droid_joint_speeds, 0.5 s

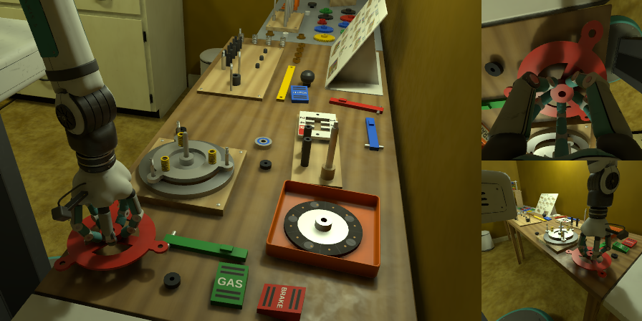R joints 19 34 131 0 15 -139, 415 -122 59, 0 0 -100, -50 86 0, 32, tips 0 -24 146, 24 -8 146, 14 20 146, -15 20 147, -22 -7 147. Torso joints 754. Camera 787 -616 613, -21 80 -56, 96 27 2

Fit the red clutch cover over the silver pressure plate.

[-0.23, -0.48, 0.11, 0.00, 0.37, 0.23, 0.89, 0.000, 0.000, 0.000, 0.000, 0.000, 0.000, 0.000, 0.000, 0.000, 0.000, 0.000, 0.000, 0.000, 0.000, 0.000, 0.000]
